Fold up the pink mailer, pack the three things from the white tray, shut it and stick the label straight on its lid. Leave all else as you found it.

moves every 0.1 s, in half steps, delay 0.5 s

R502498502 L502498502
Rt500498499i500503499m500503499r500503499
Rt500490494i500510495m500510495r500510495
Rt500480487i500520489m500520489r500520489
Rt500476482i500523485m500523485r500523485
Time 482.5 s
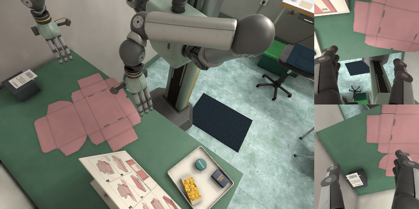C557 R396641415499600500561500420126t500425645i523574647m500574647r477574647e435566480 L491645350501600500440501580126t500576645i523426647m500426647r477426647e566562343

Rt500480484i500521486m500521486r500521486
Rt500487488
Ri500506495m500506495r500506495
hold
Rt500499499
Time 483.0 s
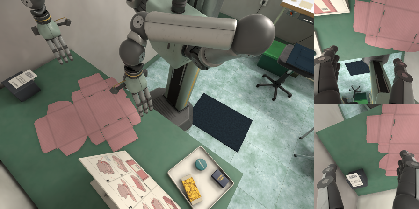C557 R396641415500600500561500420126t500414639i523586641m500586641r477586641e435566480 L491645350501600500440500580126t500576645i523426647m500426647r477426647e566562343

R502496502t500503504i500496502m500496502r500496502 L500496502t500496500i500504500m500504500r500504500
R502494502t500507507i500492505m500492505r500492505 L500492502t500493500i500507500m500507500r500507500
R502492502t500510510i500489507m500489507r500489507e508494494 L502492502t500490500i500510500m500510500r500510500
Rt500512510i500488507m500488507r500488507e508494494 Lt500489500i500511500m500511500r500511500
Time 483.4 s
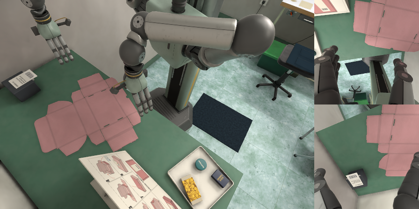C557 R396641415500600500561500420126t500399625i523602629m500602629r477602629e435566480 L491645350501600500440500580126t500576645i523426647m500426647r477426647e566562343

Rt500513510i500489507m500489507r500489507 Lt500490500i500511500m500511500r500511500
Rt500514509i500491506m500491506r500491506 Lt500492500i500511500m500511500r500511500
R500500502t500514508i500490506m500490506r500490506 Lt500494500i500511500m500511500r500511500
Rt500513507i500489507m500489507r500489507 Lt500494500i500511500m500511500r500511500
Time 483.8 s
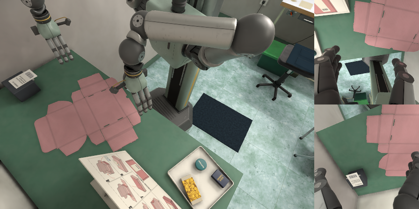C557 R396641415500600500561500420126t500403630i523595633m500595633r477595633e436566480 L491644350501600500440501580119t500569645i523433647m500433647r477433647e566562343

Rt500512505i500488506m500488506r500488506 Lt500494500i500511500m500511500r500511500
R502498504i500489504m500489504r500489504 L502498504t500492499i500511500m500511500r500511500
Rt500504501i500498501m500498501r500498501 Lt500492499i500511500m500511500r500511500
Rt500503501i500498501m500498501r500498501 L502498502t500491500i500512500m500512500r500512500
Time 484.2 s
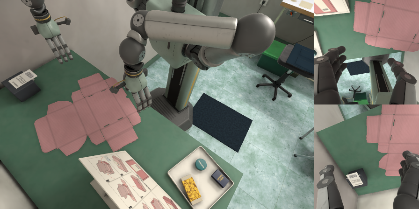C557 R396640415499600500561500420126t500415639i523585640m500585640r477585640e436565480 L491644350501600500440500580098t500560646i523444647m500444647r477444647e566562343

Rt500492497i500498500m500498500r500498500 Lt500490500i500512500m500512500r500512500
Rt500496499i500495500m500495500r500495500 Lt500490500i500512500m500512500r500512500
Rt500500499 Lt500490500i500512500m500512500r500512500
Rt500506501 L502498502t500490500i500512500m500512500r500512500
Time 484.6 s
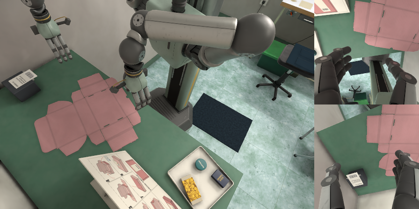C557 R396640415500600500561500420126t500428645i523571647m500571647r477571647e436565480 L491644351501600500440500580076t500552645i523459647m500459647r477459647e566562343

Rt500514504i500495502m500495502r500495502 Lt500489500i500512500m500512500r500512500
Rt500501500i500500501m500500501r500500501 Lt500488500i500511500m500511500r500511500
Rt500500499i500501500m500501500r500501500 Lt500488500i500506500m500506500r500506500
R502494502t500498498i500502499m500502499r500502499 L502496502t500487500i500505500m500505500r500505500
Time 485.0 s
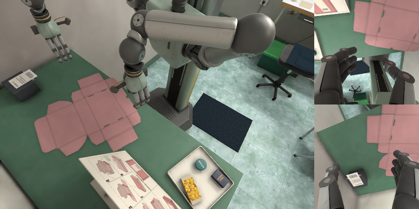C557 R396640415500600500561500420126t500424644i523568647m500568647r477568647e436565480 L491644351501600500440500580052t500542645i523472647m500472647r477472647e566562343

R502488502t500500499e500490496 L502488502t500487500e496490500
R502478502e498480496 L502478502t500487500e496478500
R502468502e498470496 L502468502t500495498i500504499m500504499r500504499e494468498
R502462502e498464496 L502462502t500499500i500500499m500500499r500500499e494462498
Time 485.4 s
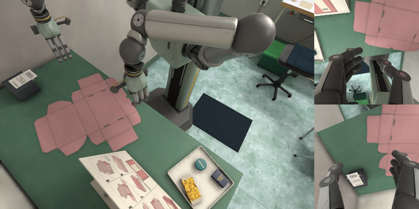C557 R396640415500600500561500420119t500431646i523567648m500567648r477567648e436565480 L491644351501600500440500580028t500531645i523484647m500484647r477484647e566562343

R502452502e500458494 L500452502t500497500e496456500
R502446502e504456492 L500446502i500499500m500499500r500499500e496454504
R502448502e504456492 L502448502e496454504
R502452502e502458492 L502452502e496456502
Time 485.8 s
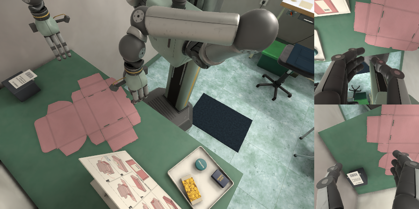C557 R396636415500600500561500420120t500431645i523568647m500568647r477568647e436561480 L491639351501600500440501580013t500518645i523487647m500487647r477487647e566558343

R502458502e498462494 L502458502e496460500
R500458502e498462494 L500458502e496460500
R500462502e498464496 L502460502e496462498
R502458502e500462494 L502458502e496460500
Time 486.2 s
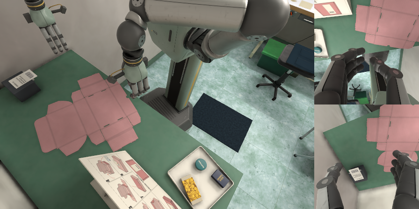C557 R396625415500600500561500420120t500431645i523568647m500568647r477568647e437551480 L491629351501600500440501580011t500516645i523487646m500487646r477487646e567548344

R502458502e500462494 L502460502e496460500
R502456502e500460494 L502456502e494460500
R502460502e498462494 L502458502e494460498
R502458502e498462494 L500458502e494460500
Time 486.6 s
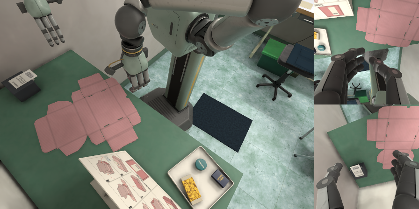C557 R396616415500600500561500420120t500431645i523568647m500568647r477568647e437542480 L491620351501600500440500580010t500515645i523487646m500487646r477487646e567539344

R502460502e498462494 L500460502e496460500
R502460502e500462494 L502460502e496460500
R502458502e500462494 L502458502e496460500
R502458502e500462494 L502458502e496460500
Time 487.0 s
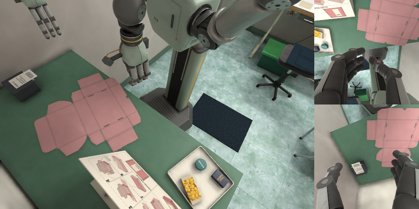C557 R396608415499600500561500420120t500431645i523568647m500568647r477568647e437535480 L491612351501600500440501580010t500515645i523487646m500487646r477487646e567532344

R502460502e498462494 L502460502e494462498
R502460502e498462494 L502458502e494460498
R502460502e498462494 L502458502e496460498
R502456502e500462494 L502458502e496458500
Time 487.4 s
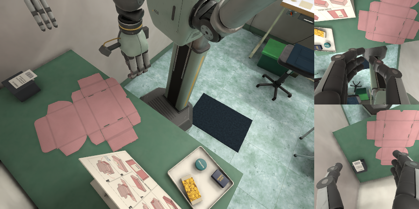C557 R396598415500600500561500420120t500431645i523568647m500568647r477568647e437524480 L491602351501600500440500580010t500515645i523487646m500487646r477487646e567521344

R502458502e498462494 L502460502e494460500
R502462502e498462496 L502462502e494460498
R502470502e494466498 L502470502e494464494
R502478502e494476496 L502478502e494474496
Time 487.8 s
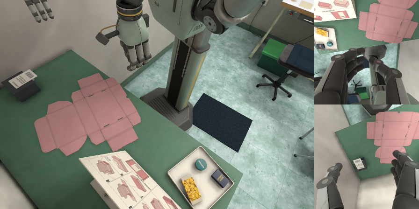C557 R396591415500600500561500420120t500431645i523568647m500568647r477568647e437518480 L491594351501600500440501580010t500515645i523487646m500487646r477487646e567514344

R502488502
hold
hold
hold
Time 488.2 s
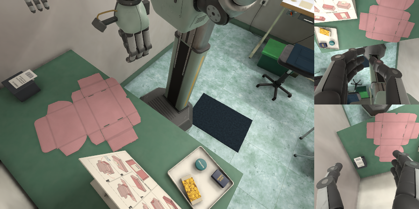C557 R396582415499600500561500420120t500431645i523568647m500568647r477568647e436507480 L491585351501600500440500580010t500515645i523487646m500487646r477487646e567503344

hold
B495501506
B483502520
B468503538
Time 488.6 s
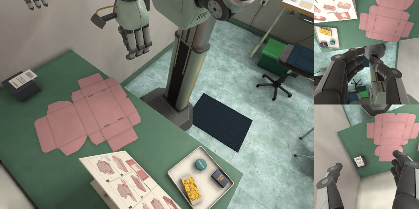C557 R396581415500600500561500420120t500431645i523568647m500568647r477568647e436505480 L491584350501600500440500580010t500515645i523487646m500487646r477487646e566502343

B457504552
B452504557
B453504556
B461504546
B477503529
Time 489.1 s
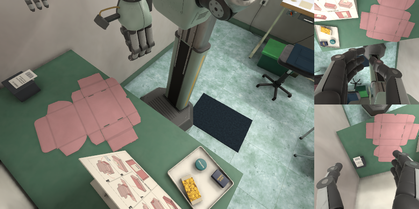C557 R398581413500600500563500422120t500431645i523568647m500568647r477568647e438505479 L495584350502600500438501578010t500515645i523487646m500487646r477487646e572502345

B492501512
hold
hold
hold
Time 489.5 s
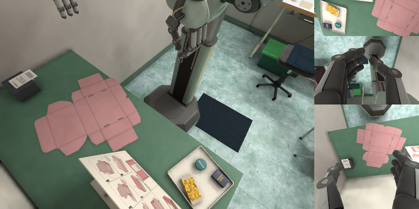C557 R431579401499600500576501435120t500431645i523568647m500568647r477568647e456505471 L537583357500600500425500566010t500515645i523487646m500487646r477487646e613502366

hold
hold
L506496506
hold
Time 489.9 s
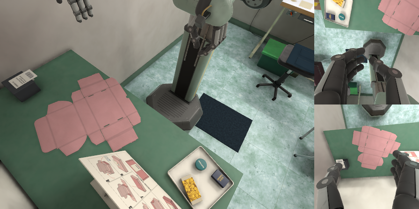C557 R433581397500600500578500437120t500431645i523568647m500568647r477568647e457506469 L541584357501600500422501563010t500515645i523487646m500487646r477487646e616502368

hold
hold
hold
R506498504
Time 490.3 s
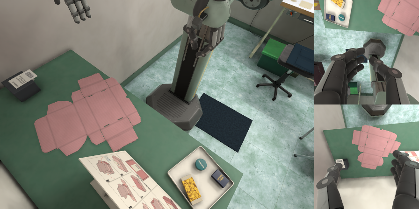C557 R435580398499600500578500437120t500431645i523568647m500568647r477568647e457505470 L543584358500600500422500563010t500515645i523487646m500487646r477487646e617502369

R506506500498498500500
R504518494498494500500
R500530486498492498500e484524484
R502538480498490498500e476532483
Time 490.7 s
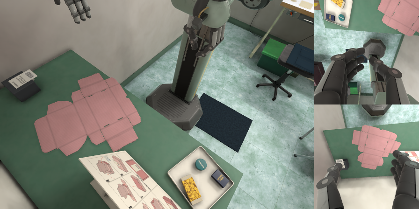C557 R433581397500600500578500437120t500431645i523568647m500568647r477568647e457505470 L541584357501600500422501563010t500515645i523487646m500487646r477487646e616502368

R503546478496488496500e472536485
R507552476494488496500e470542485
R509558474492486496500e468550485
R509564470490486496500e464556485
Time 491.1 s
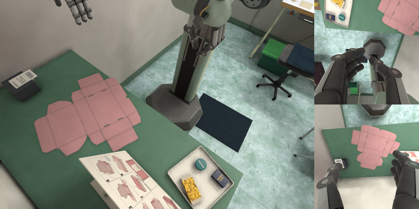C557 R434583396500600499580500440120t500431645i523568647m500568647r477568647e455508469 L542584358501600500422500563010t500515645i523487646m500487646r477487646e616502369

R509570468488486496500e462562487
R511574466488488494500e462570489
R511576466486490494500e462576491
R509576466482492494500e462580497
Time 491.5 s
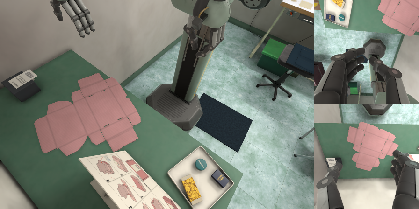C557 R435594390503600496585496447120t500431645i523568647m500568647r477568647e449517466 L542584357501600500422500563010t500515645i523487646m500487646r477487646e617502369

R507576470482494496500e464584503
R503574472480496496500e466590505
R499574474480500496500e468594513
R493574478480504498500e472594519
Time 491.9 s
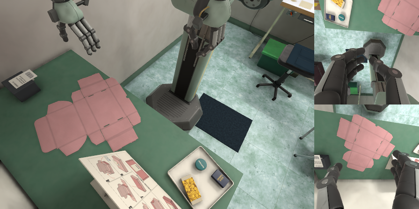C557 R437608384506599490589490455120t500431645i523568647m500568647r477568647e442527464 L542584358501600500422500563010t500515645i523487646m500487646r477487646e617502369

R486572486480508500500e479594523
R476568493482512500500e481590528
R468568501484514502500e489588532
R460566509484518504500e491586538
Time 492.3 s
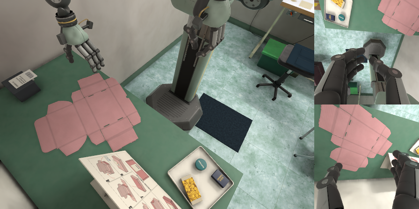C557 R438627375511596476590480462120t500431645i523568647m500568647r477568647e433550466 L542584358501600500422500563010t500515645i523487646m500487646r477487646e617502369

R454564519488520506500e495578546
R447562531490522508500e499576544
R441560539492524510500e503572546
R439558547496526510500e505560548
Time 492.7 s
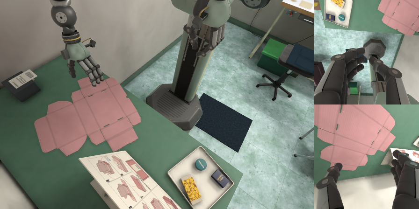C557 R435641371509593464588476460120t500431645i523568647m500568647r477568647e429565470 L542584358501600500422500563010t500515645i523487646m500487646r477487646e617502368

R437556557498526512500e507556548
R437550563500524514500e509550550
R440546565502524512500e511542546
R442542569504524512500e511536544
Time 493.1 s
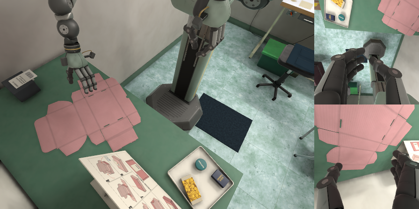C557 R424656375499589455583475449120t500431645i523568647m500568647r477568647e428582480 L542584358501600500422500563010t500515645i523487646m500487646r477487646e617502369

R446536571506522512500e511532542
R452530569506518512500e511526538
R460526565506516512500e511520534
R465520557506514510500e509516526
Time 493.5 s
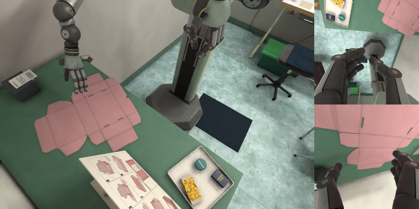C557 R408669388482588456572482433120t500431645i523568647m500568647r477568647e430596494 L542584358501600500422501563010t500515645i523487646m500487646r477487646e617502369

R471516549506514508500e508514520
R477510541504510508500e506510516
R485508530504508506500e504506512
R490504520e502506504
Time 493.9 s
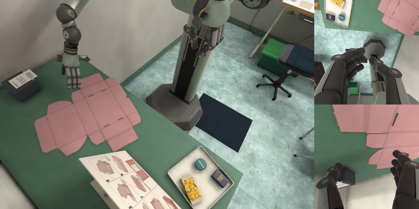C557 R397676401470588463563489423120t500431645i523568647m500568647r477568647e431601501 L542584358501600500422501563010t500515645i523487646m500487646r477487646e616502369

hold
hold
R502496500
hold
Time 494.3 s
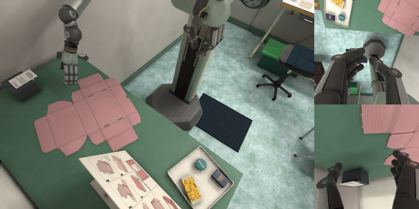C557 R389680412461587470556497417120t500431645i523568647m500568647r477568647e433604507 L542584358501600500422501563010t500515645i523487646m500487646r477487646e616502368

hold
R504496500
R506496500
R504496500
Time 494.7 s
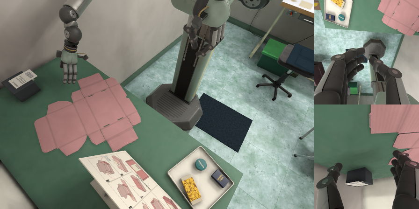C557 R388681415459587471555498416120t500431645i523568647m500568647r477568647e433604508 L542584358501600500422501563010t500515645i523487646m500487646r477487646e616502369

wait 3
L498500500500498502500
L488500498
L478502497500496504500
L466504495500492508500
L456506493500490510500e473516477
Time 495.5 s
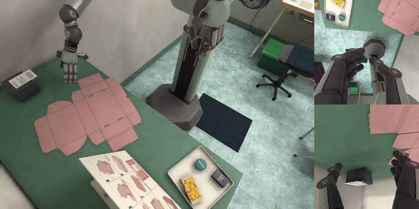C557 R388681414459587471555498416120t500431645i523568647m500568647r477568647e433604508 L542584358501600500422501563010t500515645i523487646m500487646r477487646e616502369

L446508493500488510500e465520473
L436510492500484514500e461524473
L426512492502482516500e459528471
L420514494504480518500e455534467
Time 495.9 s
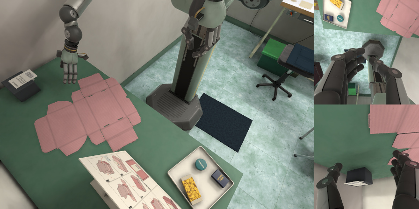C557 R388681414459587471555498416120t500431645i523568647m500568647r477568647e433604508 L538584357499600500421499561010t500515645i523487646m500487646r477487646e615502368

L412516494508476520500e453540465
L406518494511472522500e451546465
L400518494513470524500e449552465
L398520494517466524500e449560465
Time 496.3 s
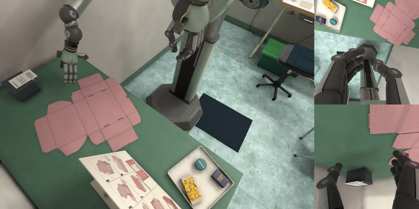C557 R388681414459587471555498416120t500431645i523568647m500568647r477568647e433604508 L522587355488599500415490551010t500515645i523487646m500487646r477487646e606508361

L396522494521462526500e447566467
L396524492525460525500e449572469
L400526488529456525500e451580471
L404530482531452523500e453588473
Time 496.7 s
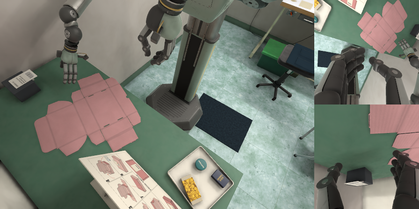C557 R388681414459587471555498416120t500431645i523568647m500568647r477568647e433604508 L500591353473596504409474532010t500515645i523487646m500487646r477487646e596517354

L409534478535448521500e455588479
L417540472539446521500e462592483
L423546466540444519500e464594489
L429552456542440517500e464598495
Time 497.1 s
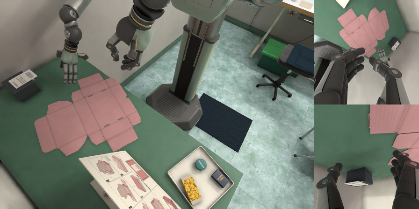C557 R388681414459587471555498416120t500431645i523568647m500568647r477568647e433604509 L479596351457590509410457502010t500515645i523487646m500487646r477487646e587528349

L437558449540440517500e466602501
L445562441538440515500e468598507
L450570433536436513500e466598517
L458578431532436509500e461594525
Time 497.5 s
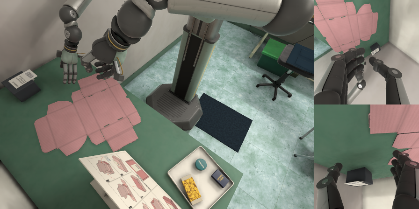C557 R388681414459587471555498416120t500431645i523568647m500568647r477568647e433604509 L457605345439578511429451450010t500515645i523487646m500487646r477487646e576551344

L470586431528436505500e457584531
L484600432526436501500e459580537
L501610442526440495500e459576545
L517614460522446491500e463566543
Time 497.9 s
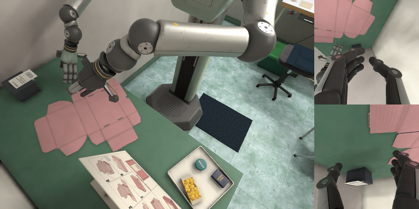C557 R388681414459587471555498416120t500431645i523568647m500568647r477568647e433604509 L443619332428569502466466412010t500515645i523487646m500487646r477487646e569572345

L529620475522450487500e469558543
L536612487520458486500e471550543
L540606501518464484500e473542541
L540594509516470486500e479532533
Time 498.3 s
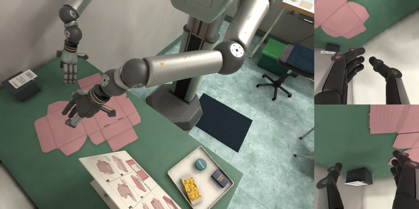C557 R388681414459587471555498416120t500431645i523568647m500568647r477568647e433604509 L438637318430570485505484401010t500515645i523487646m500487646r477487646e563586350

L536576513512476488500e483524526
L530558513510484490500e485516522
L522538511508490492500
L514518508504494496500
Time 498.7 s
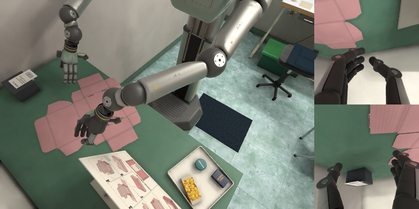C557 R388681414459587471555498416120t500431645i523568647m500568647r477568647e433604509 L446666313446580475541498409010t500515645i523487646m500487646r477487646e555601360

hold
hold
hold
hold
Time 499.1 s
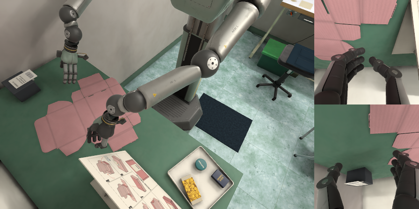C557 R388681414459587471555498416120t500431645i523568647m500568647r477568647e433604509 L452680316457586475553502415010t500515645i523487646m500487646r477487646e553606364

hold
hold
L506496502
L508496502
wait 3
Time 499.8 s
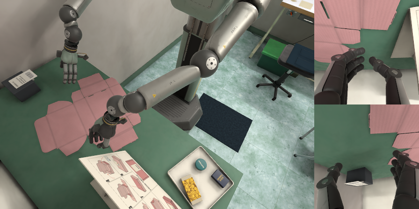C557 R388681414459587471555498416120t500431645i523568647m500568647r477568647e433604509 L452681316457587475554502416010t500515645i523487646m500487646r477487646e553606365

R502502502 L504500500
R502506502 L506506500
R504516502 L508516500
R504524502 L508526500
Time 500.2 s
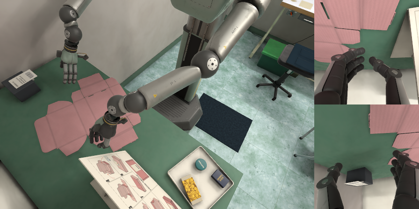C557 R388681414459587471555498416120t500431645i523568647m500568647r477568647e433604509 L453680316457587475554502416010t500515645i523487646m500487646r477487646e554606364

R504534504 L508534498
R504536504500502502500 L510538498498500500500
R504532502 L510534500
R506522500 L508526502
R510514500 L506518504
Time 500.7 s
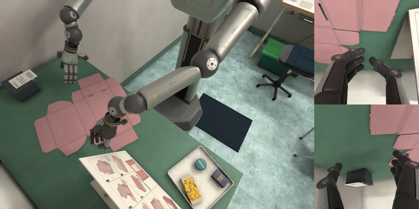C557 R388684415459587471555498416120t500431645i523568647m500568647r477568647e434605509 L453683316457587475554502416010t500515645i523487646m500487646r477487646e554607365

R514508502 L508512510
R518504504500496500500 L516504518500498500500
R522502503502494500500 L531504523500496500500i500498501
R522502505502492500500 L543504527502494500500
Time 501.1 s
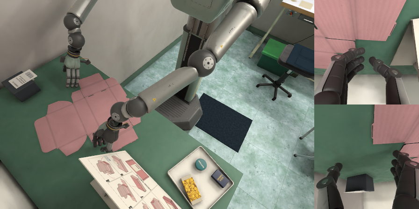C557 R388691415458587472554498416120t500431645i523568647m500568647r477568647e435608508 L454691315457587474554501416010t500515645i523487646m500487646r477487646e551608368

R520502506502488502500 L551504531502490500500
R520502506502486502500 L555504531500490500500i500497501
R520502506502488500500i500498501 L555504533500490500500i500496502
R520502506502488500500 L557504533500490498500
